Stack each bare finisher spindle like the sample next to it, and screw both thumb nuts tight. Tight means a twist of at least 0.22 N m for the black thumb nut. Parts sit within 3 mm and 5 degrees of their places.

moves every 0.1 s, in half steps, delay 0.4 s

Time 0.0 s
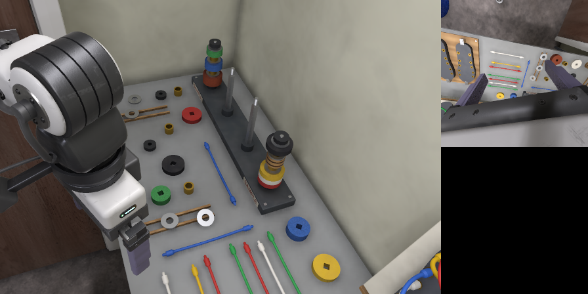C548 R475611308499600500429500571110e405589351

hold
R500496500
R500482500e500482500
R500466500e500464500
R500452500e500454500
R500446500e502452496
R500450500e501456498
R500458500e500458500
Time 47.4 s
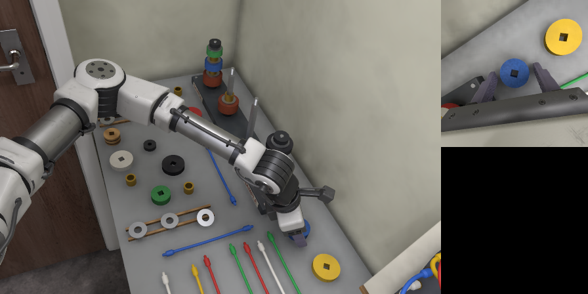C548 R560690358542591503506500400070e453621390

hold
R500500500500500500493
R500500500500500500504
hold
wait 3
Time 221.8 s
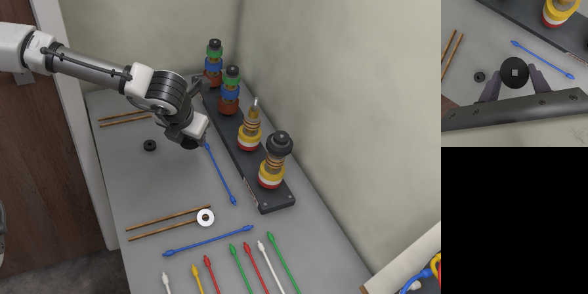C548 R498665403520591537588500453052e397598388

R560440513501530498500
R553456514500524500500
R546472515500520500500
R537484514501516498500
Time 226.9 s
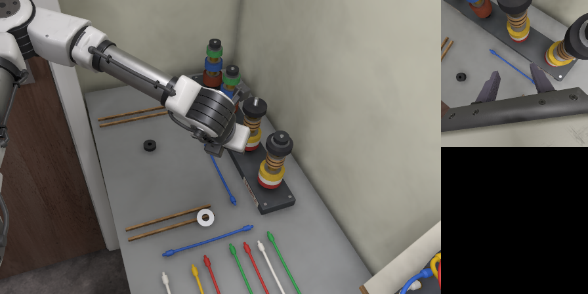C548 R516659390517585549594500467058e422591391

R484528456506466501500
R485528454504466500500e566504489
R484528456504464502500e568488484
R485528459506464502500e567484481
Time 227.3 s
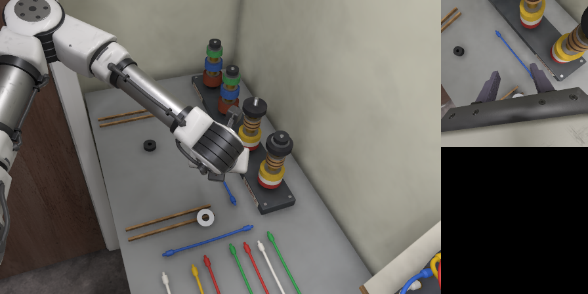C548 R512664381504583556600500493058e434592391

R486530461506466502500e566490479
R490528472504472502500e551500483
R495524482502480501500e533498488
R497514492502488501500e521498492
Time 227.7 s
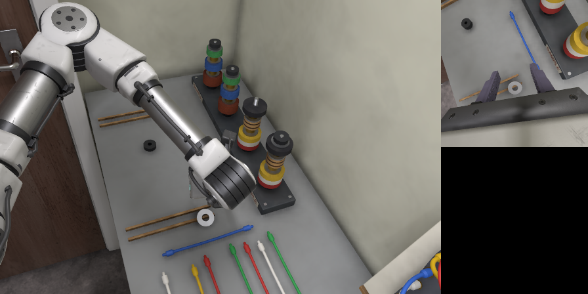C548 R509670371489580558598500518058e448594389

R499504497e508496497
hold
hold
R500524500496500498500
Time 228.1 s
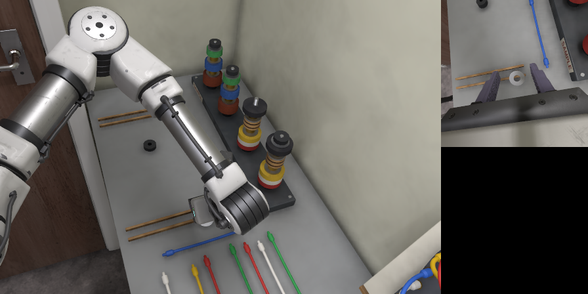C548 R507676365476578558593500538058e459593386

R499544497
R498552499496500498500
R500544500496500498500
R500530500
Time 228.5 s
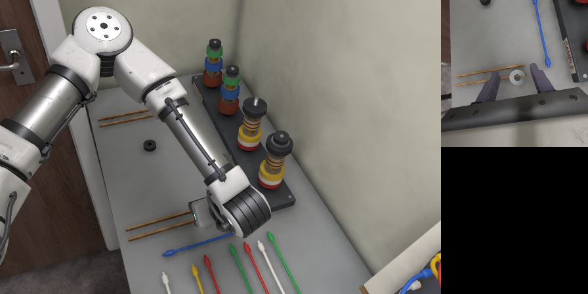C548 R506677365475578558592500540058e460592385

R501520498
R500512500
R500506500
R500502500
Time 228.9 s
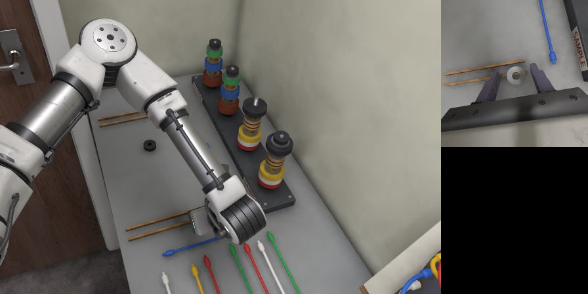C548 R506686365476580555592500540058e460599386

R500502500500500500470
hold
hold
hold
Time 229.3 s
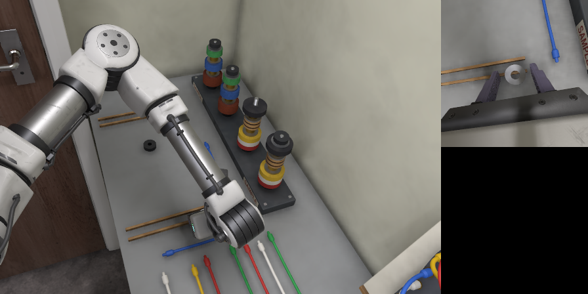C548 R506689365476580555592500540058e461601386

hold
hold
hold
hold
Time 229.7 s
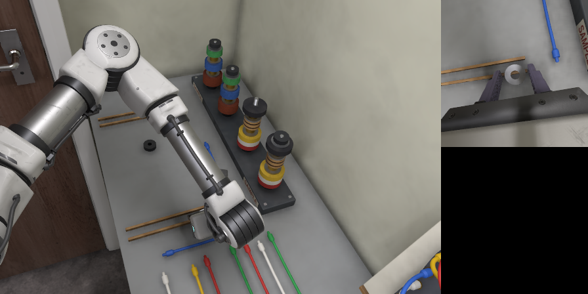C548 R507689365476580555592500540044e461601386

R490474498497504503500e489476500
R493450501495510502500e476456500
R503440514494522498490
R509446526493532497500
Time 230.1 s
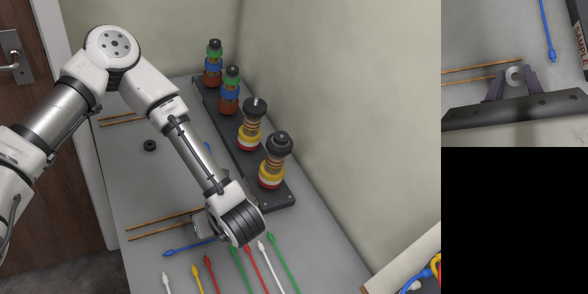C548 R508689365477580556592499540036e461601386

R511448535492536499500
R514450539492536499500
R515454541492536499500e423490512
R515458546490534498500e420506513
